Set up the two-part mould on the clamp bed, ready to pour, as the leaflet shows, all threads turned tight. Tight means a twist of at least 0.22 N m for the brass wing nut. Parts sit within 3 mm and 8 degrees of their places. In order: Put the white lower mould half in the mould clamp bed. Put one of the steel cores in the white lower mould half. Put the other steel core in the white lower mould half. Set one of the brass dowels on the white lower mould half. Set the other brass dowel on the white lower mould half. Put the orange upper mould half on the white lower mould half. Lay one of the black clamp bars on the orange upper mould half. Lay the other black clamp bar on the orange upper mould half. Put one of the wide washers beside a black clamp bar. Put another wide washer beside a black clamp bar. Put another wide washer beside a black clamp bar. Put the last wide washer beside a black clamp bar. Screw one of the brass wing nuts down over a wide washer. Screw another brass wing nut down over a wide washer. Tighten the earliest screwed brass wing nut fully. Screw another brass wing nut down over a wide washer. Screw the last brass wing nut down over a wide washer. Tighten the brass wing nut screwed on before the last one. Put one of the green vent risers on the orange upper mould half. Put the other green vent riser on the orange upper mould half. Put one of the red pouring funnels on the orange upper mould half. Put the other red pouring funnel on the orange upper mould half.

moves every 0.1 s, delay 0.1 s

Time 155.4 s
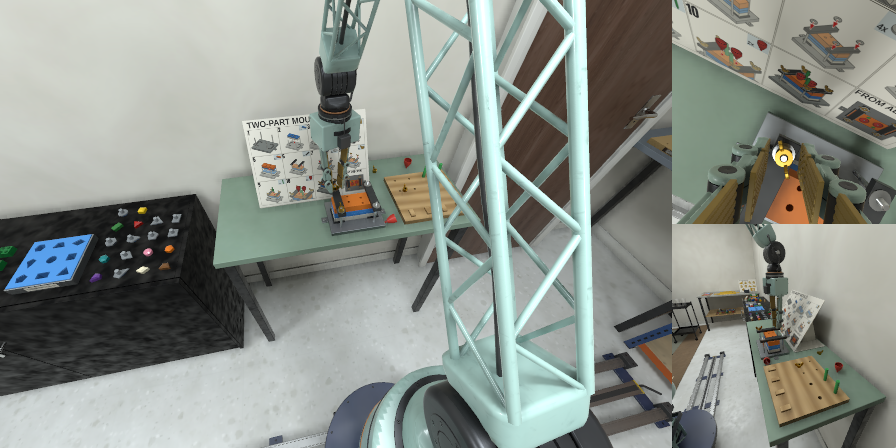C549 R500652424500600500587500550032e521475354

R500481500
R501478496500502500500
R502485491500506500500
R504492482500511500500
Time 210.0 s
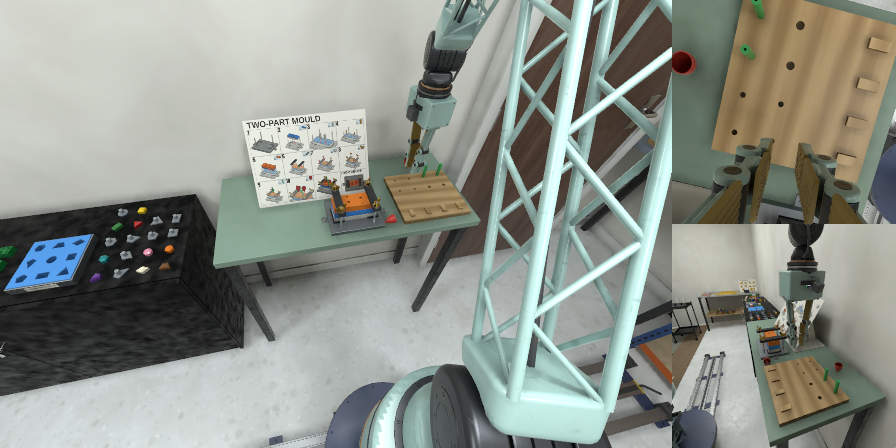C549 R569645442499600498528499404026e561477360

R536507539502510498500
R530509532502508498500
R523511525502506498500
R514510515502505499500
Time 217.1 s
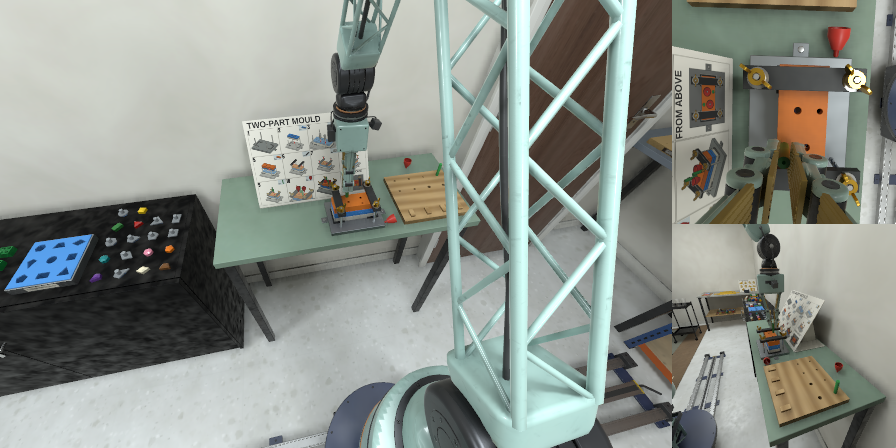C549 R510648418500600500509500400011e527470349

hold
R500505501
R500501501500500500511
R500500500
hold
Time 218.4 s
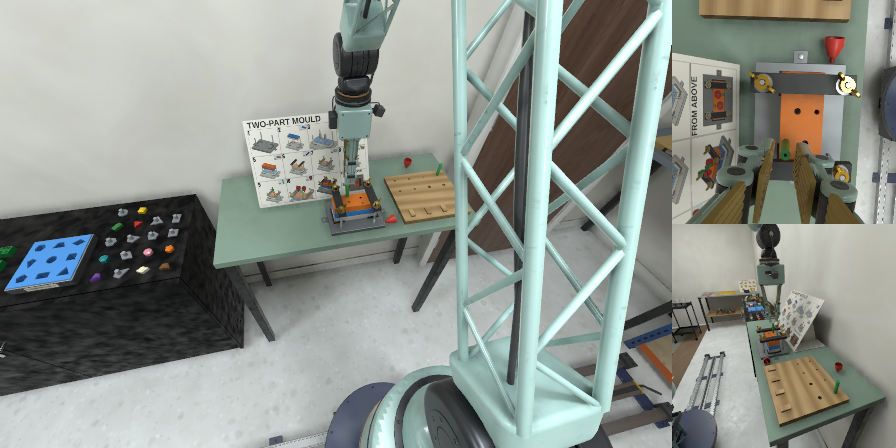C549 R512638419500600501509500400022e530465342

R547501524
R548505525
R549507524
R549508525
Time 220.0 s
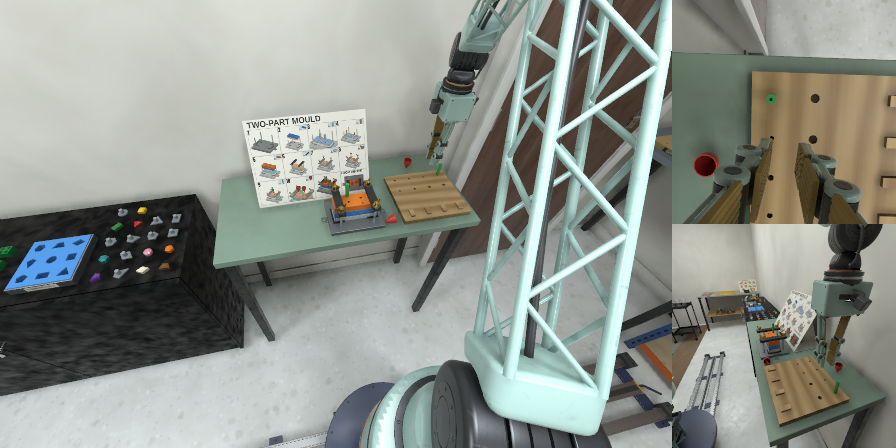C549 R592651460498600498509498400026e575491373

R521506511
R512503506
R504501503
hold
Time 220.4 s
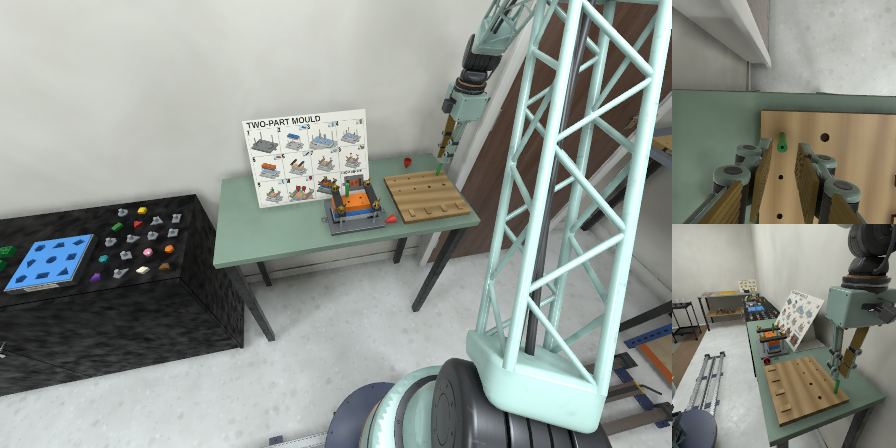C549 R603653466499600499509499400026e581497376

hold
hold
R500508500
R499517500
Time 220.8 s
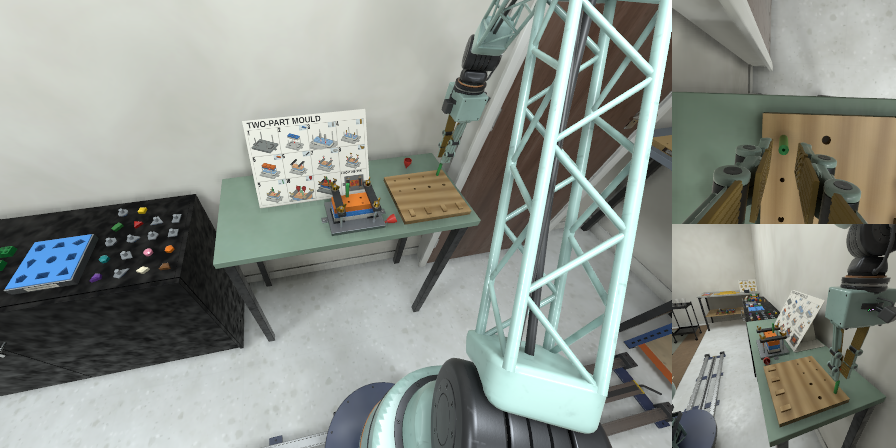C549 R603653466500600500509500400026e580496376

R499524501
R500524501
R500516500
R500507500
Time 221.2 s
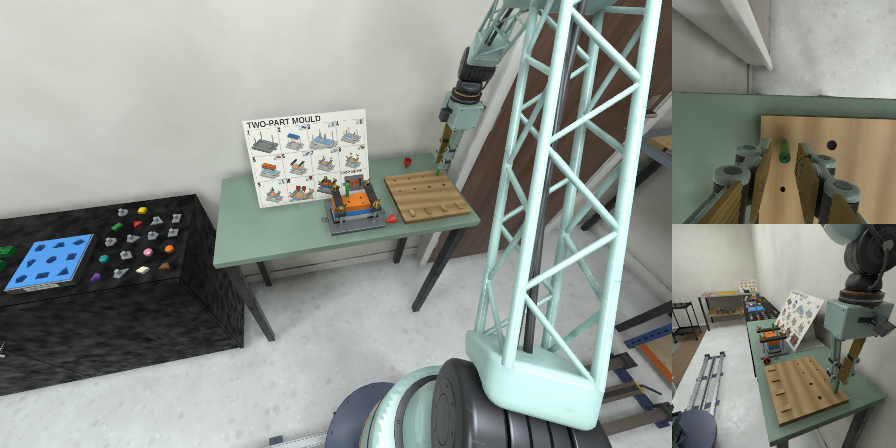C549 R603662466500600499509499400026e581501380

hold
R500500500501500500474
hold
hold
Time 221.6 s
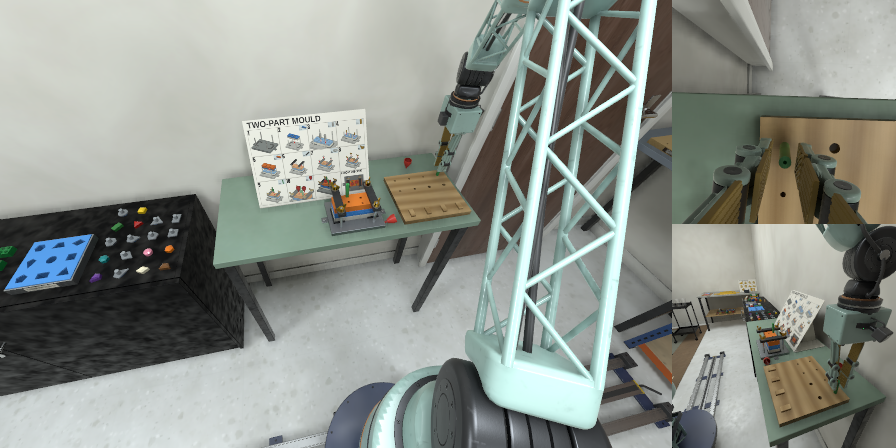C549 R603664466500600500510500400026e581501380

hold
hold
hold
hold
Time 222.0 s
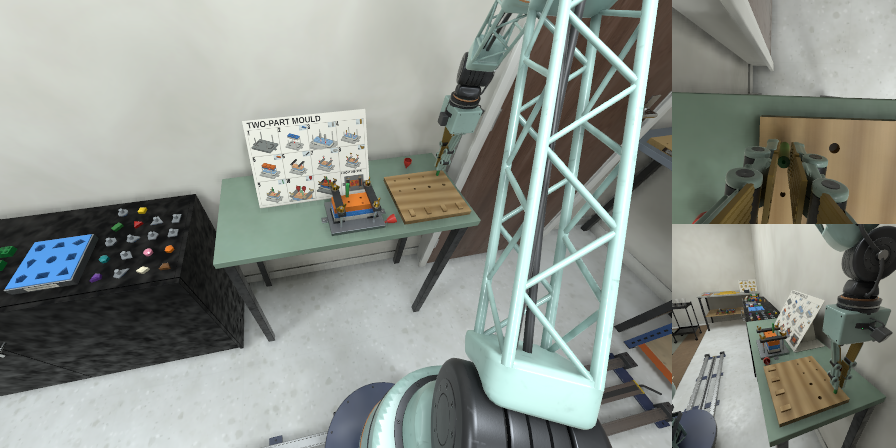C549 R603664466500600500509500400011e581501380

hold
R500490500
R499479499
R494475495
R486479491
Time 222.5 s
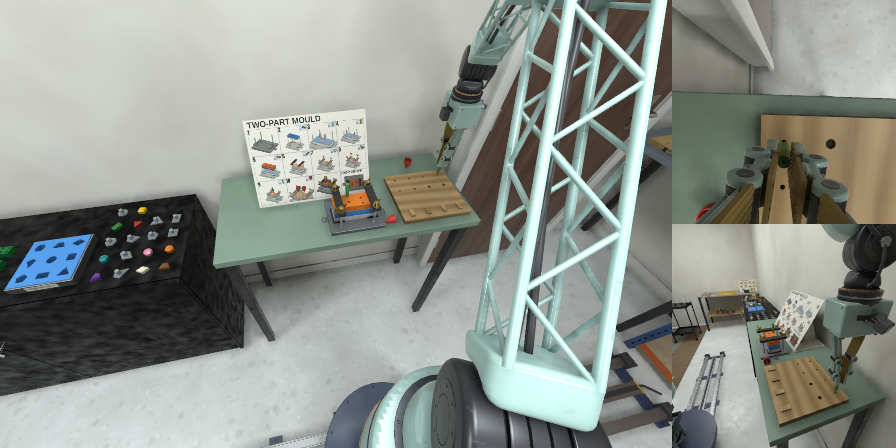C549 R602658466500600501509501400011e581499378

R474481482
R464480475
R459482472
R458485471
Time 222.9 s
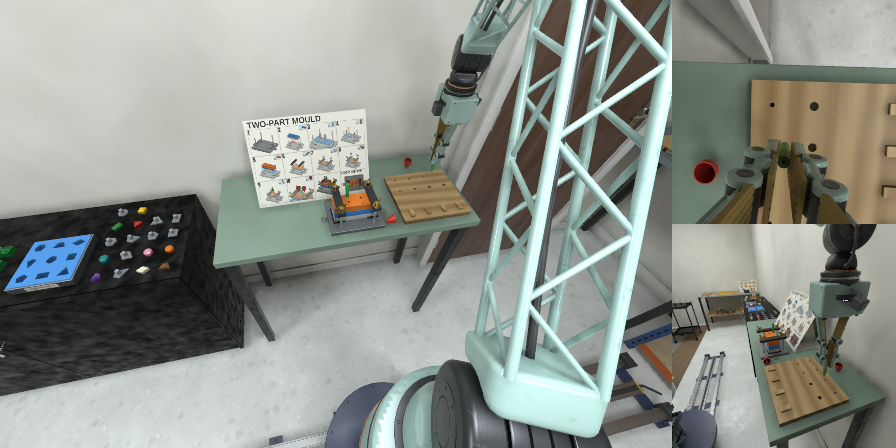C549 R590650457501600502510502400011e574488370

R458488470
R457489471
R457489471
R457490470
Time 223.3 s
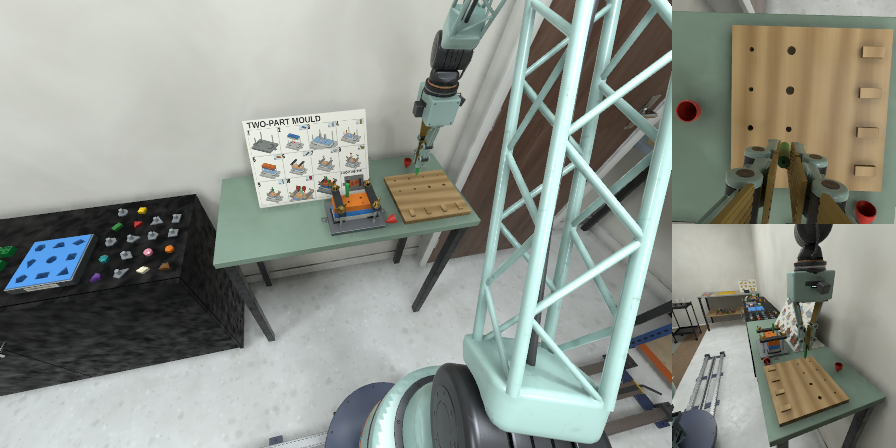C549 R572644444501600502509502400011e563478361

R457490470
R457491470
R457492470
R457493470
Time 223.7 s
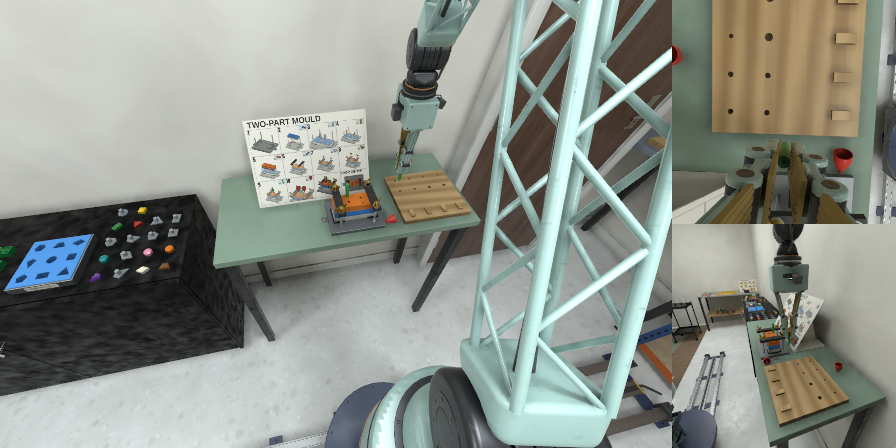C549 R553640431501600502509502400011e552469351

R457494470
R457495470
R457498471
R459502472
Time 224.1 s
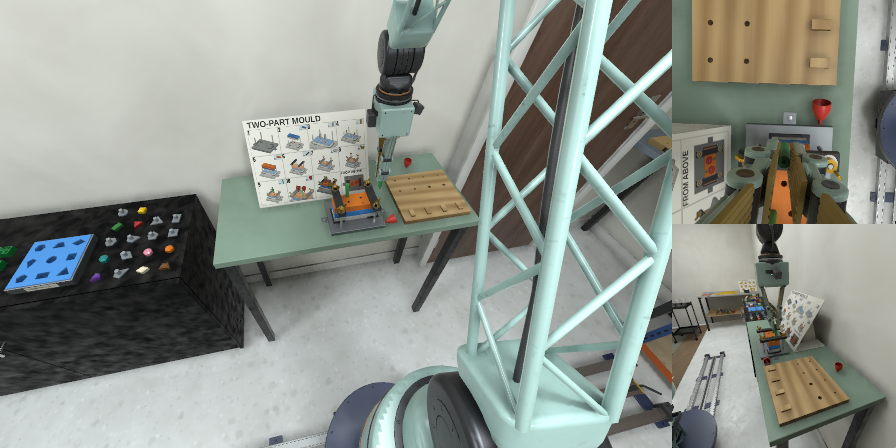C549 R534638418501600502509502400011e542463342

R469509479
R481514487
R491515495
R497511499
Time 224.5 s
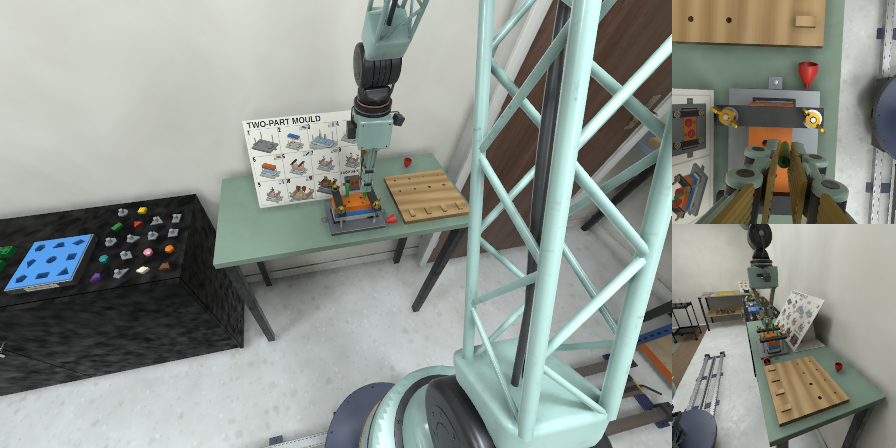C549 R523642410501600501510501400011e535462339

R500506500
R501502500
hold
hold
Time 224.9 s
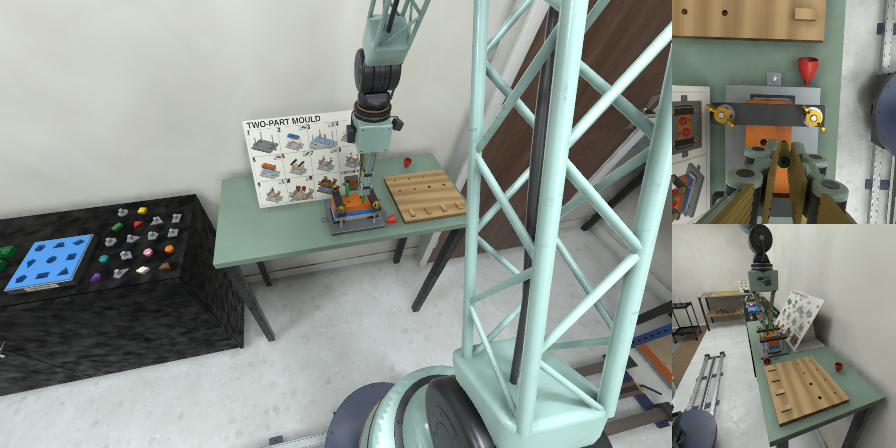C549 R523644410500600500509500400011e535464342

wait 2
R499501500
R499503500
R500505500
R501506500
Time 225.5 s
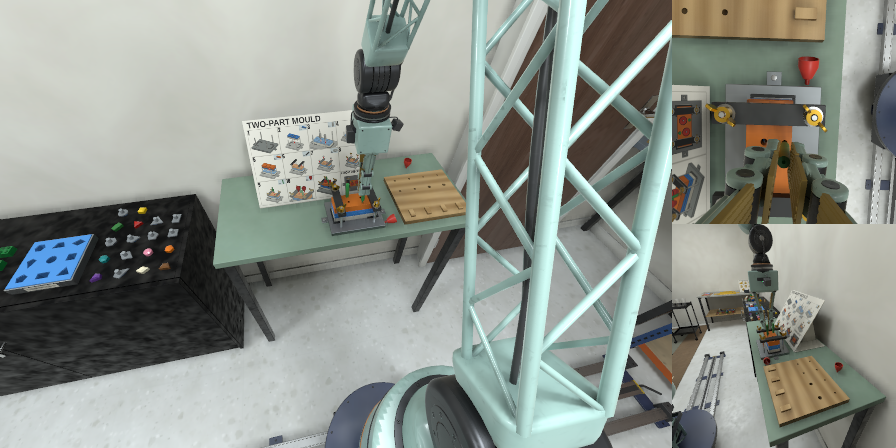C549 R522645410500600500510500400011e534464342

R500506500
R500506500
R500508500
R500509500
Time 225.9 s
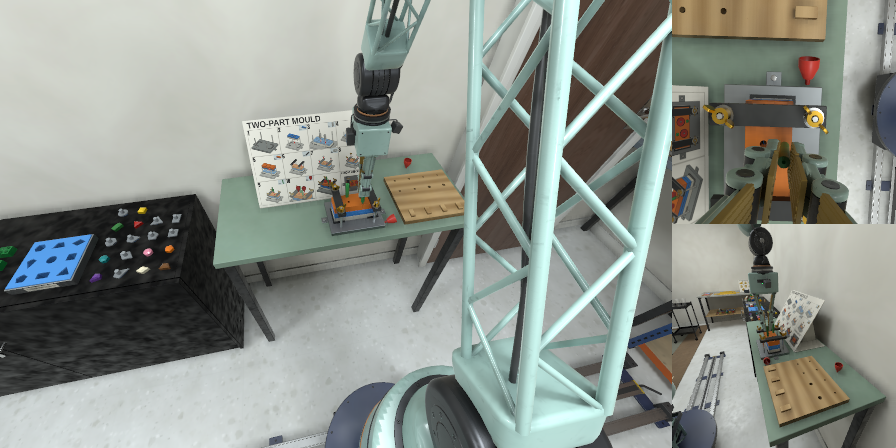C549 R523646410500600500510500400011e534465343

R500510500
R500511500
R500511500
R500509500
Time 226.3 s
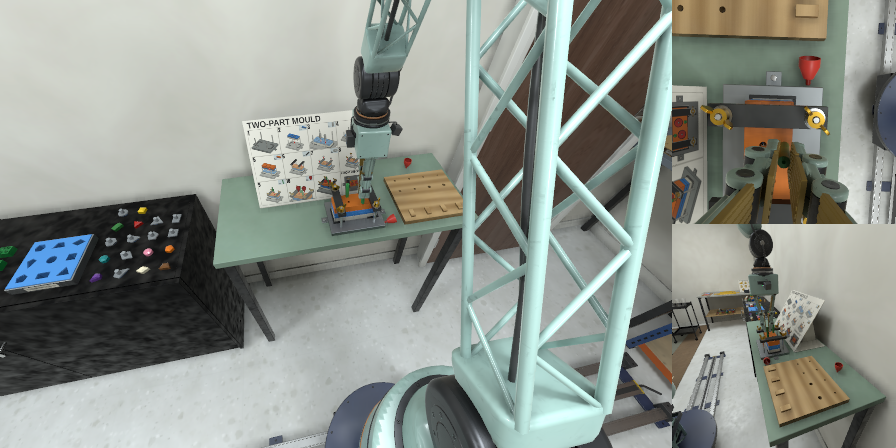C549 R523648410500600500510500400011e534466345

hold
hold
R499505500
R499501500500500500511
R500500500
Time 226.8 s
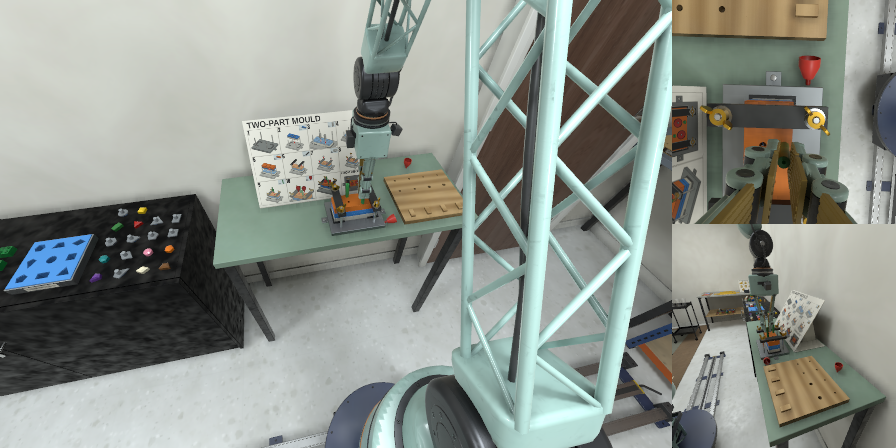C549 R523648410500600500509500400011e534466345

R500500500
hold
R500498500
R500485500
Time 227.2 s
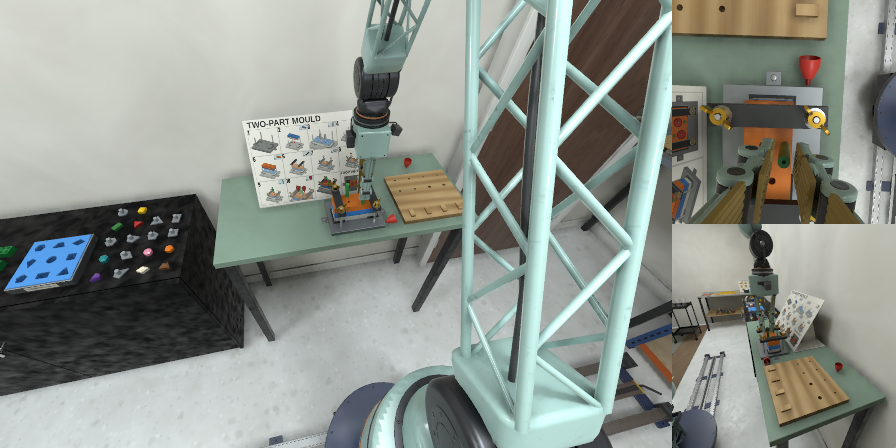C549 R523648410500600500509500400022e534466344

R500473500
R502478499500500501500
R505492500499500503524
R514500500498499508500
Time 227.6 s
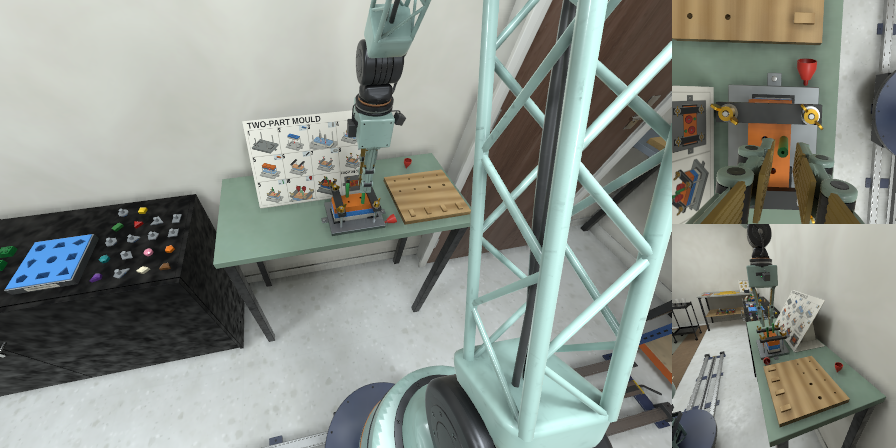C549 R523640410499600501509501400022e536462339

R522499498498498513500
R528499498498498517500
R529500498498498518500
R531501498498498518500
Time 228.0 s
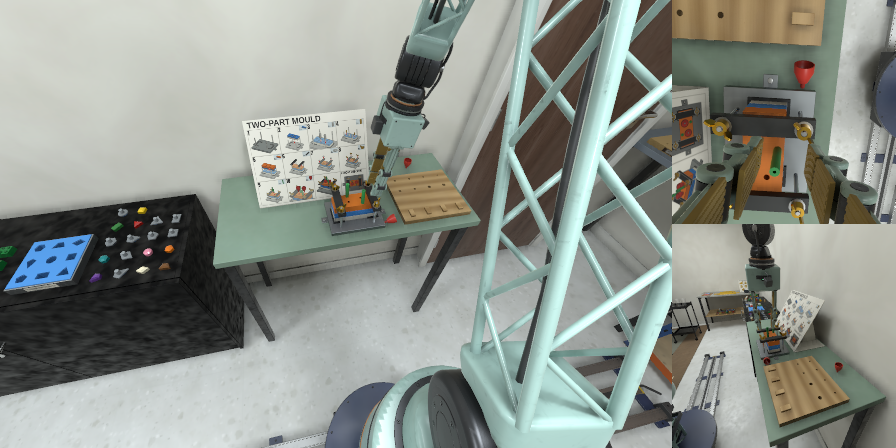C549 R533639409480598498512500401046e547462340

R530503498497498518500
R528508499497498518500
R526514499497498518500
R523520498497498519500
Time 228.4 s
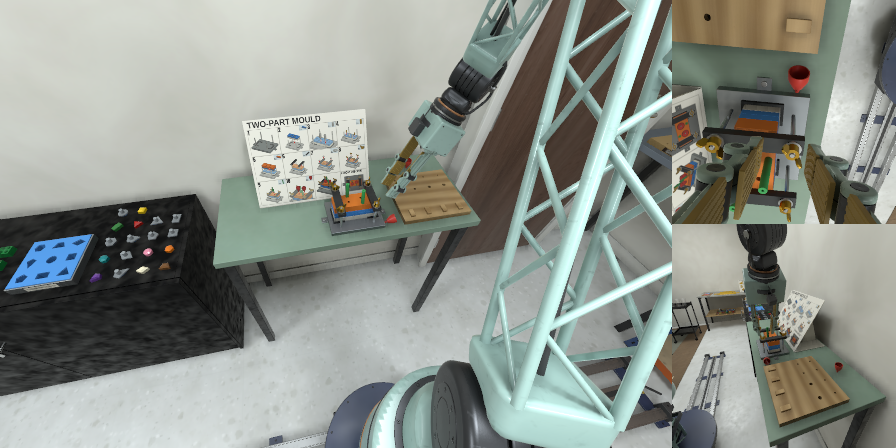C549 R545641409455589493515500401046e567468347

R518525499497498519500
R512528499497498518500
R508530499497498517500
R505530499497498517500
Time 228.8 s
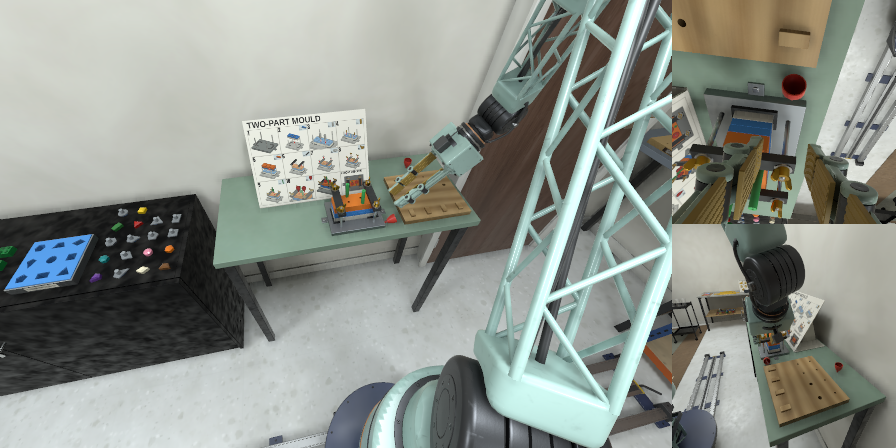C549 R552652408433573488518500402046e587484362

R503528499497498516500
R501522500497499513500
R500514499498500508500
R500507499500500504500
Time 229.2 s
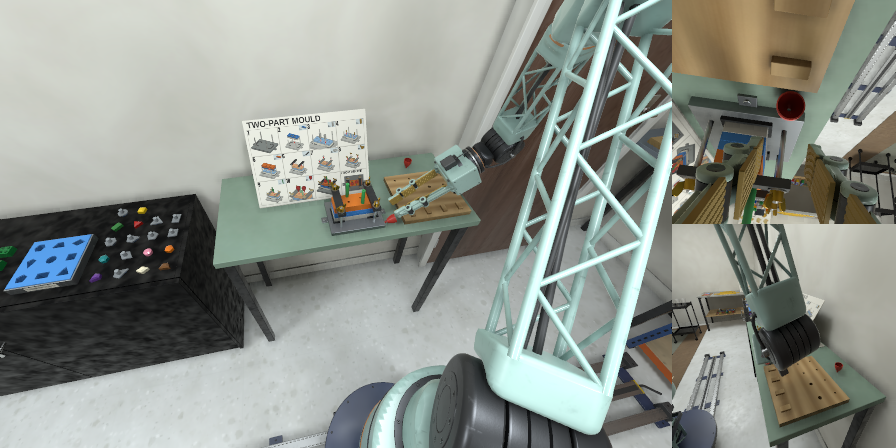C549 R553663408419556483521500402046e601506377

hold
hold
R500500500
hold
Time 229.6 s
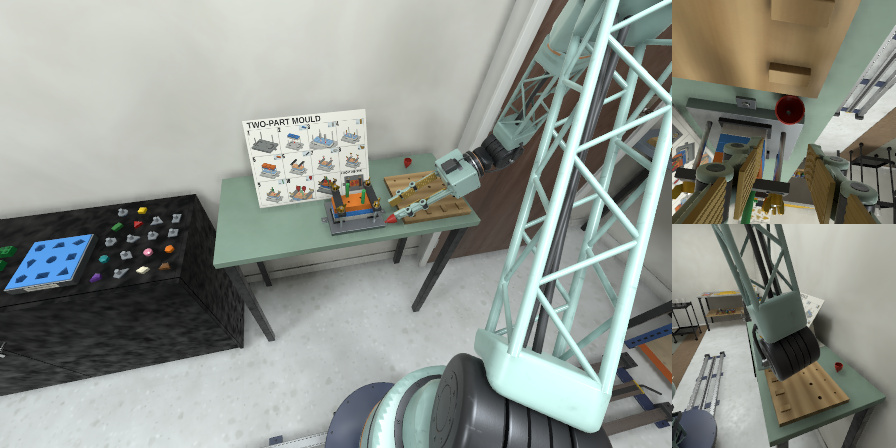C549 R553664408418554483521501402046e604510379

R499506500
R499513500
R499521500
R500525500
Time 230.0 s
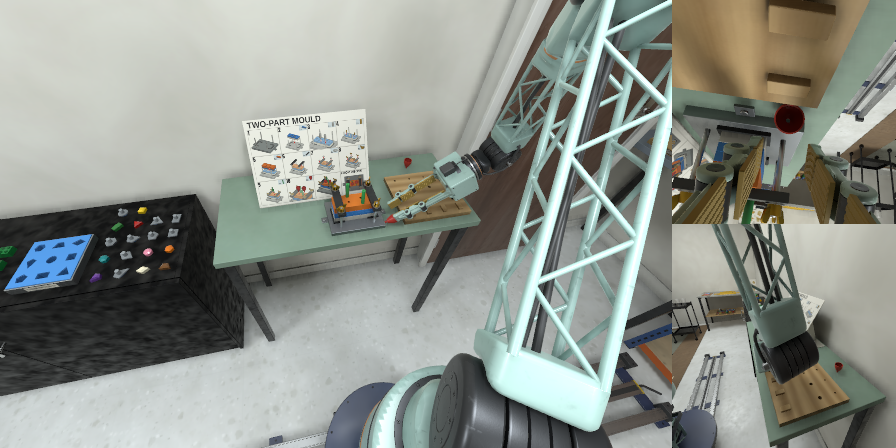C549 R553668408418555483521501402046e604512380

R500520500
R500509500
R500502500
hold
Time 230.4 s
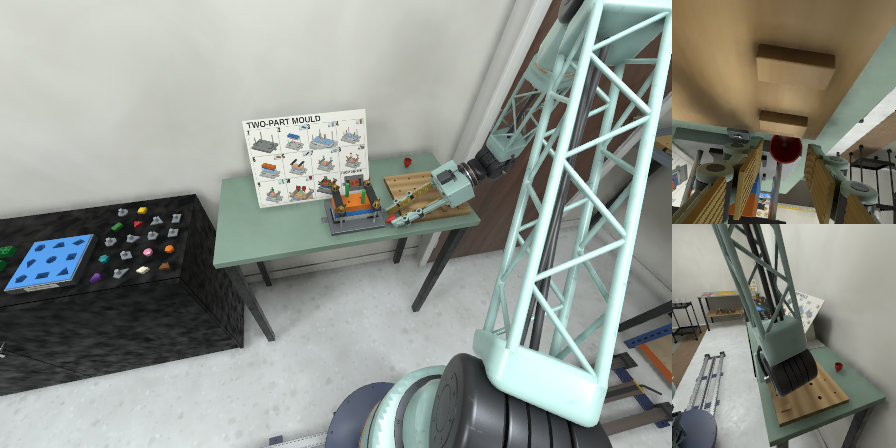C549 R553674408418554483521501402046e606518384

hold
R500500500500500499481
R500500500
hold
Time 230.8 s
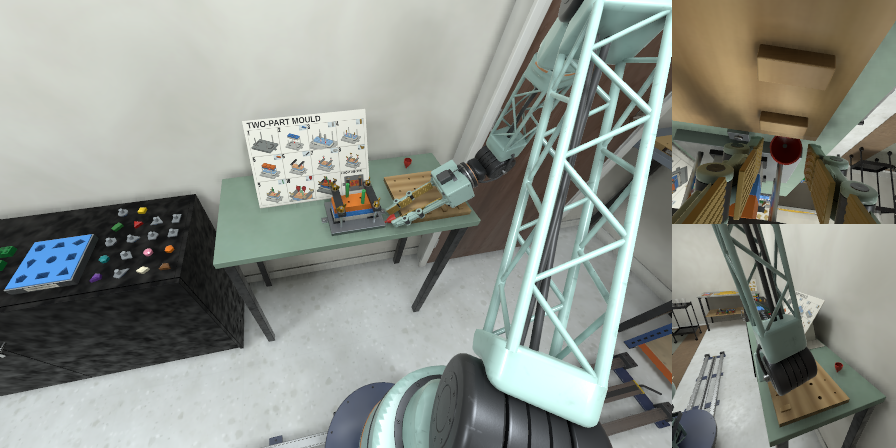C549 R553674408418555483521500402045e605518383

hold
hold
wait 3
R500492500
R500483500
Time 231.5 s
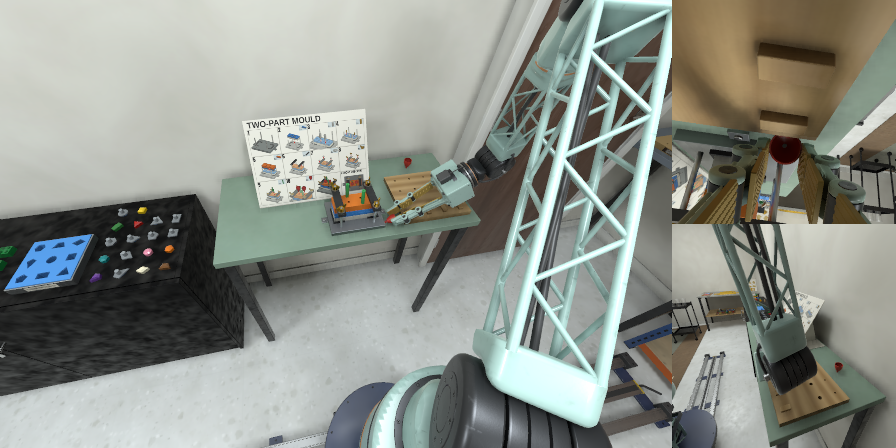C549 R553674408418555483521500402031e605518383

R500473499501497496500
R500467500502494491500
R499464500503491487500
R498464500503489486500
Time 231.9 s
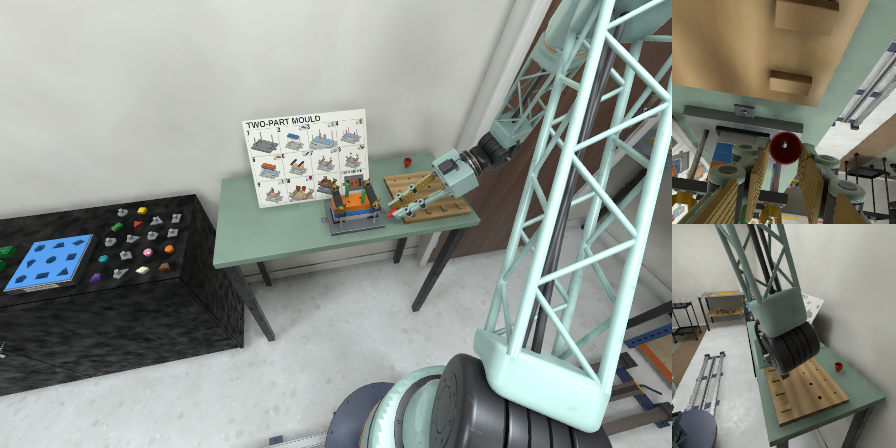C549 R553664408422560481524501403031e600506377

R496464500504488486500
R494465500505489485500
R492465500506489485500
R490466500506489486500
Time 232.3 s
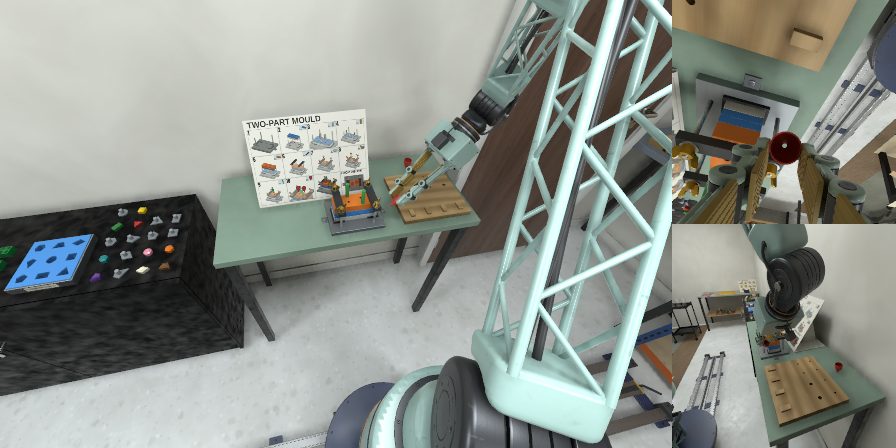C549 R552648408440576475539501408031e583486365

R487467500506489487500
R484469500507489487500
R479472501508490487500
R474476500508490487500
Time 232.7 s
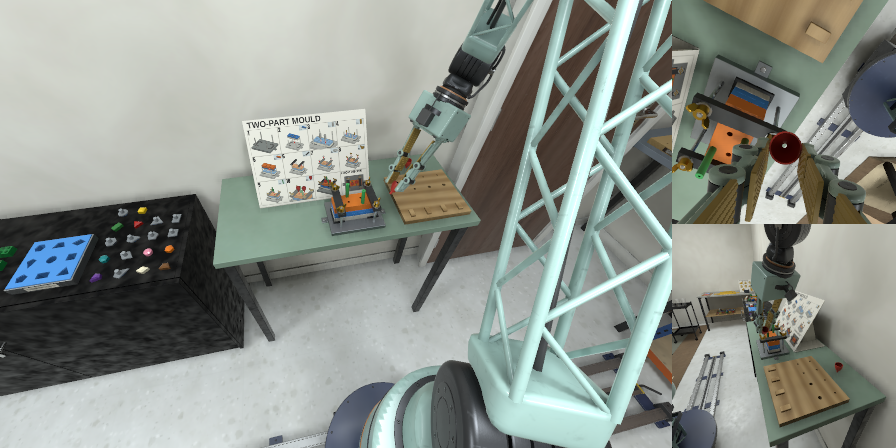C549 R546634408461589476553501415031e566470351

R470483500509490488500
R467490500510489488500
R465496501510490489500
R464500501510490490500
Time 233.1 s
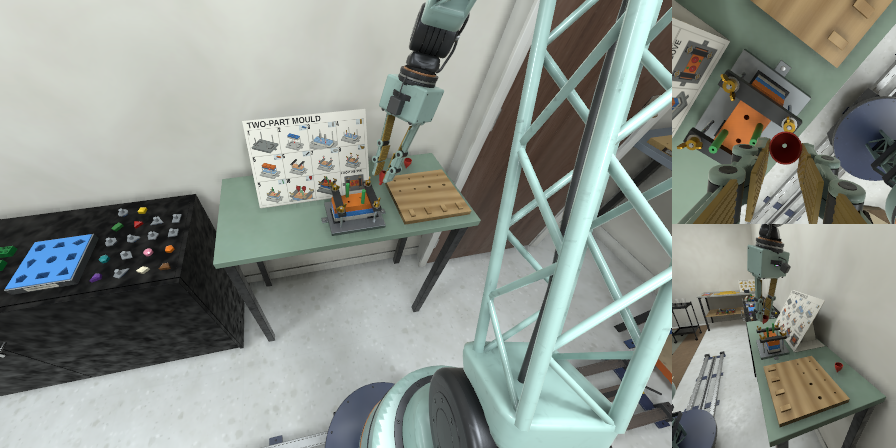C549 R534626408483597485566500425031e549460338

R465502501511490490500
R466505500512490490500
R467510501513490491500
R470516501512490492500
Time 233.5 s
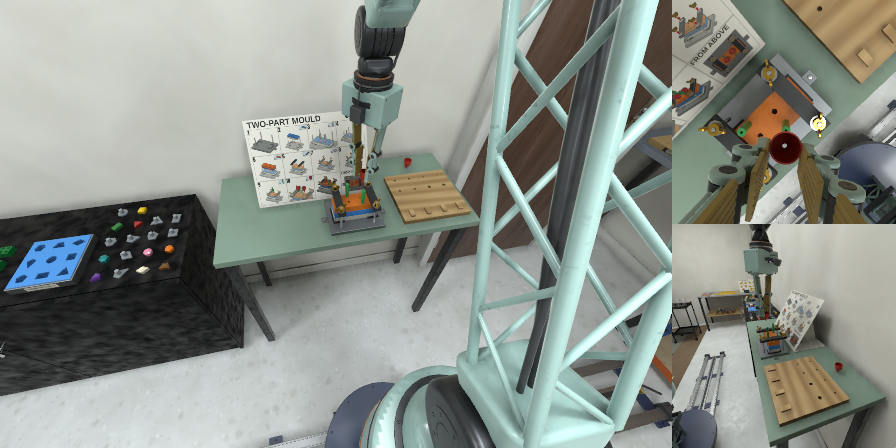C549 R519627408500600499576499436031e535457330

R480526500510492494500
R491535500507495497500
R498538500
R500532499
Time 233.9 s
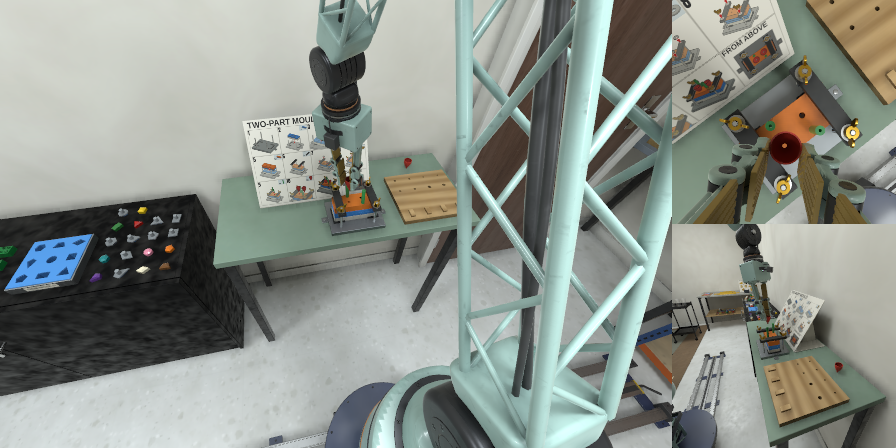C549 R509638409510598514583499445031e524459331

R501522500500500500500
R501513500
R501505500
hold
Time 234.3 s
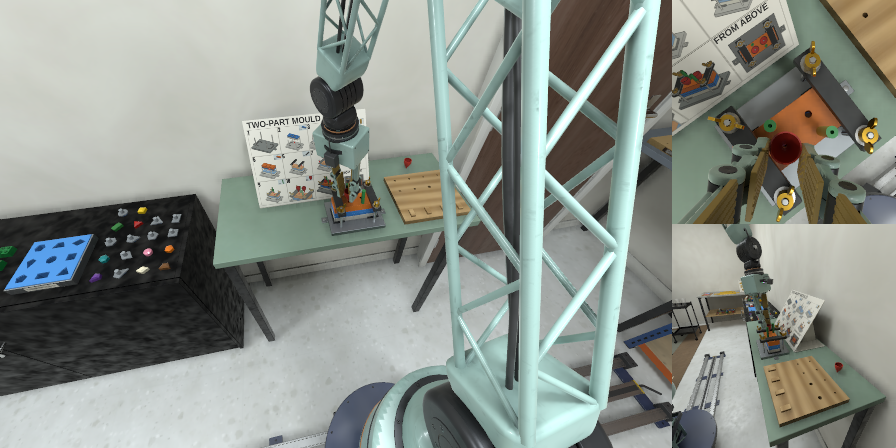C549 R509648408510598515584500445031e521464338

R500500500
hold
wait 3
R501501499
R501502499
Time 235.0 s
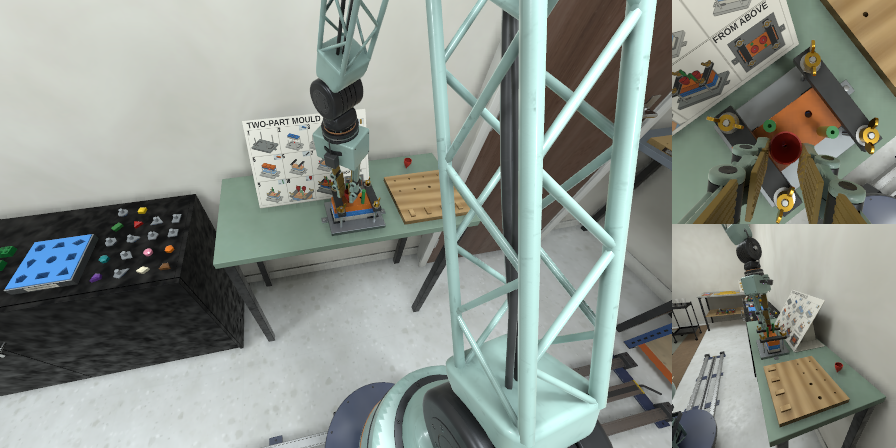C549 R509649409510598515584500445031e521464339

R500504500
R499504500
R500504500
R500505500
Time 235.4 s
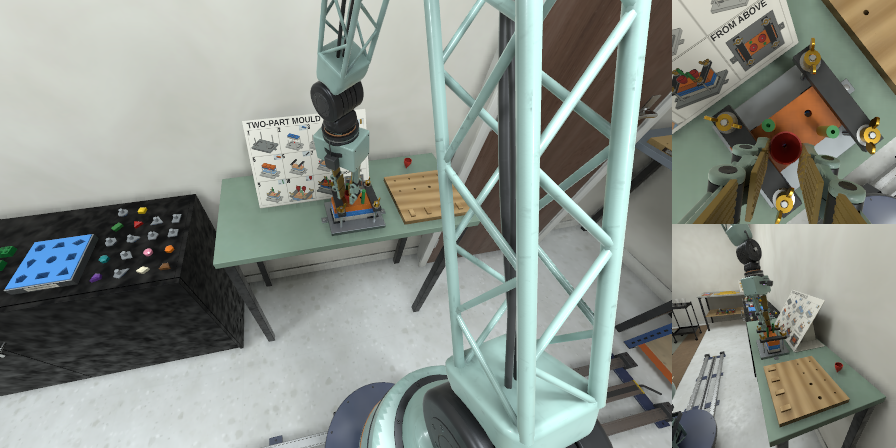C549 R509650408510598515584500445031e520465340

R500506500
R500505500
R500504500
R500503499
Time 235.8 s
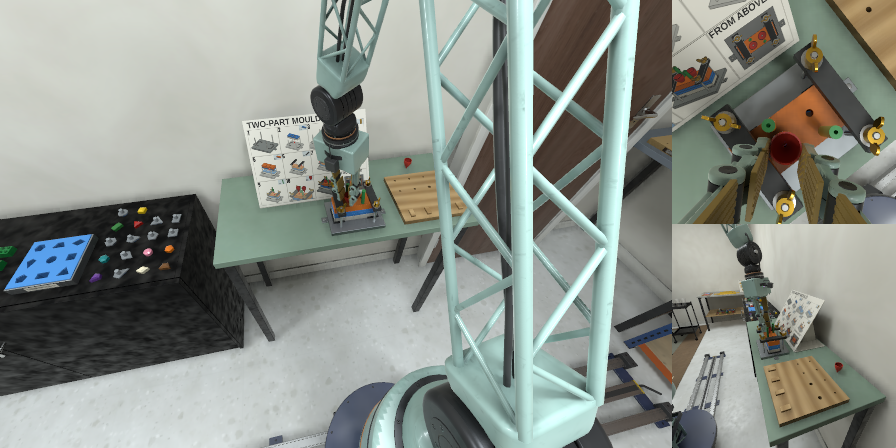C549 R509652408510598515584500445031e520466341

R500500500
hold
hold
hold
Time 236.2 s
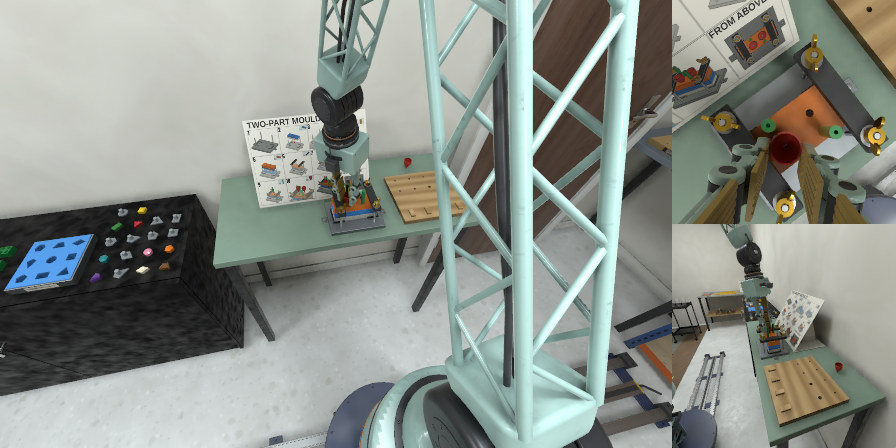C549 R509652408510598515584500445031e520466341

hold
hold
R500500500500500500511
hold
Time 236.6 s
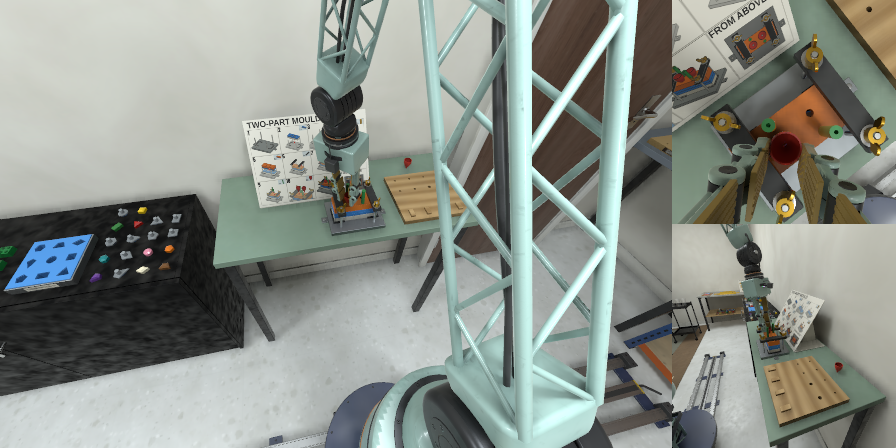C549 R509652408510598515584500445031e520466341

hold
hold
R500497500
R500478500
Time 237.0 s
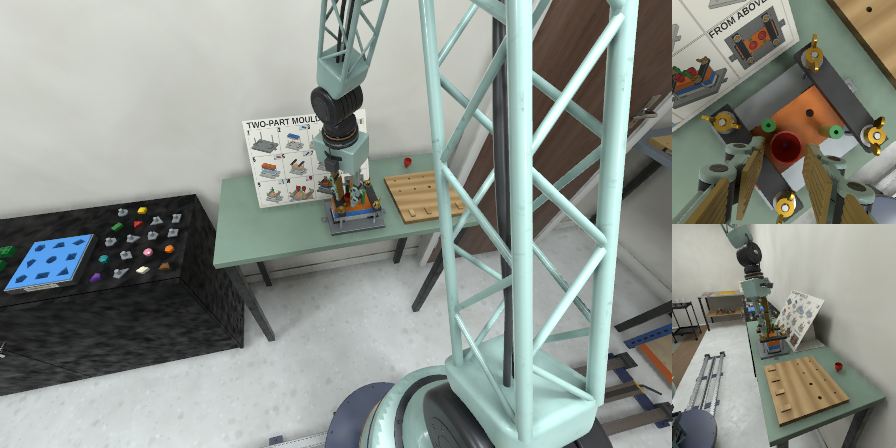C549 R509652408510598515584500445043e520466341

R500460500
R501465499
R504483503499502501500
R516493513498505501500
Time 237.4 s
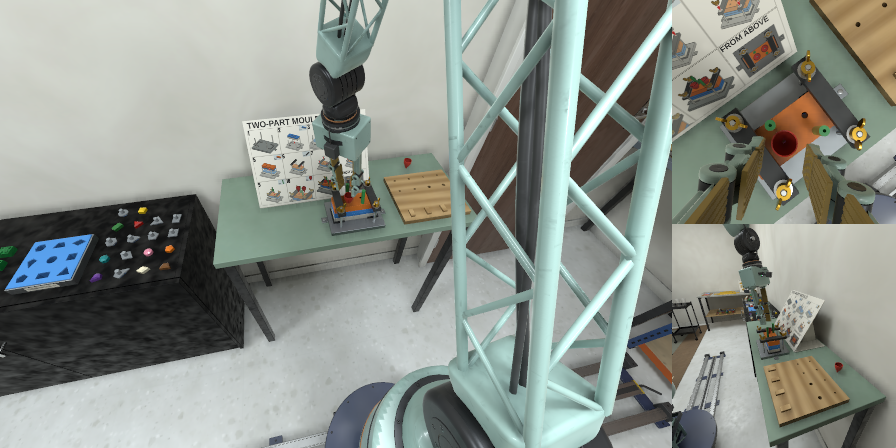C549 R509640409510598515584500445043e523460332

R530494522498509501500
R539501530498511501500
R543508532498511501500
R544512533499512501500
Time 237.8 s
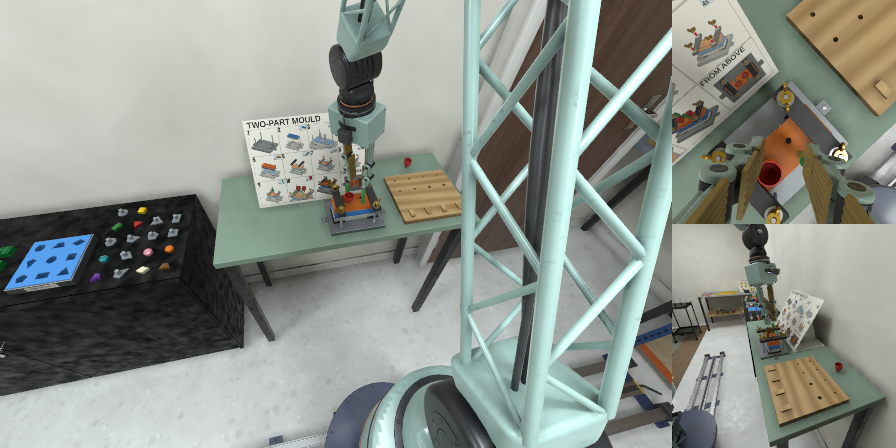C549 R521638417509599511577500436043e530461337

R543514533499512501500
R541515535499512501500
R541515536500512501500
R539516538500512500500
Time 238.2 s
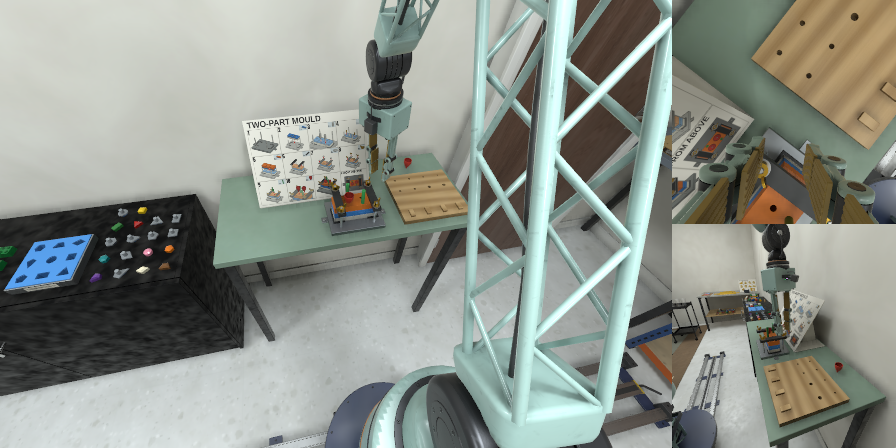C549 R539643431507600506564500423043e540469350

R537516540500511500500
R535516542500511501500
R534515543501512501500
R531515545501512501500
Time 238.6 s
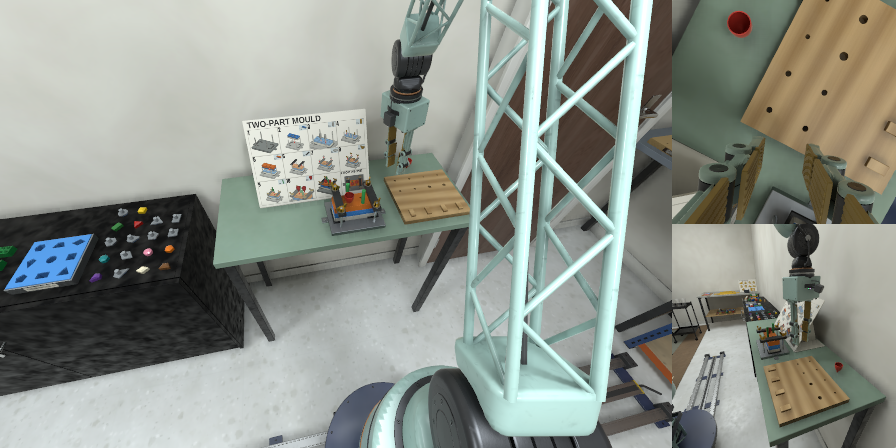C549 R555650448505600501550499413043e550481365

R528516546501512501500
R528516547502512501500
R527515546502511501500
R524513540502510501500
